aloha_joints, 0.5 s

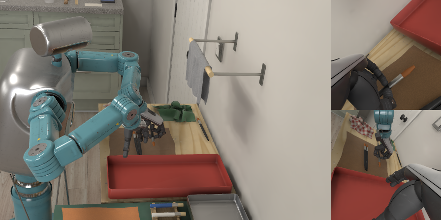R joints 132 92 -93 124 116 -76 -20, 402 -326 172, 0 0 -100, 57 82 -1, 96, tips 15 -12 123, 21 106 124, 4 106 125. L joints 103 4 -93 103 52 -93 99, 504 -60 41, 0 -1 -100, -100 -1 0, 1, tips 18 -35 106, 19 -56 108, 7 -45 62. Torso joints 180. Base. Camera 262 -1662 1019, 15 87 -46, 99 -14 8
[1.805, 0.074, -1.622, 1.793, 0.903, -1.625, 1.733, 0.01, 0.018, -0.035, 0.106, 0.019, -0.056, 0.108, 0.007, -0.045, 0.062, 2.305, 1.602, -1.629, 2.160, 2.029, -1.328, -0.355, 1.00, 0.015, -0.012, 0.123, 0.021, 0.106, 0.124, 0.004, 0.106, 0.125, 0.180, 0.000, 0.000, 0.000]

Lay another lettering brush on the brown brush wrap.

[1.783, 0.019, -1.632, 1.932, 0.907, -1.743, 1.890, 0.00, 0.018, -0.037, 0.104, 0.020, -0.053, 0.106, 0.007, -0.045, 0.062, 2.302, 1.603, -1.632, 2.161, 2.027, -1.324, -0.357, 1.00, 0.015, -0.012, 0.123, 0.021, 0.106, 0.124, 0.004, 0.106, 0.125, 0.182, 0.000, 0.000, 0.000]
